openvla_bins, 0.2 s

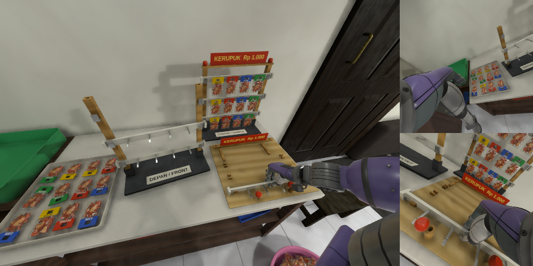R 295 211 570, -12 78 62, -26 -62 74, 3, tips 15 35 125, 21 53 126, 4 53 124, -13 50 122. L -426 136 48, 0 77 64, 53 54 -65, 96, tips 15 12 123, 21 -106 124, 4 -106 125, -13 -107 122. Base. Head -32 40. Camera 1275, 0 -77 -64

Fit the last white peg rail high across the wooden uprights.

128 114 116 128 128 128 0 128 128 128 128 128 128 128 128 128 128 128 128 128 128 128 128 128 128 255 128 128 128 128 128 128 128 128 128 128 128 128 128 128 128 128 128
